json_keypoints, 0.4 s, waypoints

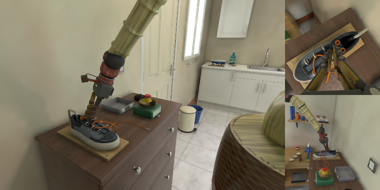R 701 -172 116, 41 11 -90, 59 -79 18, 5. Base. Camera 354 389 440, 18 -92 -33, -98 -20 1
{"arm": {"points": [651.2, -185.3, 224.4, 693.7, -162.5, 113.8, 708.1, -181.8, 118.1]}, "base": [0.0, 0.0, 0.000]}

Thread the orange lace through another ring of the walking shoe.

{"arm": {"points": [640.8, -195.5, 226.1, 697.1, -157.5, 126.6, 710.1, -172.4, 130.3]}, "base": [-0.2, 0.1, 0.000]}
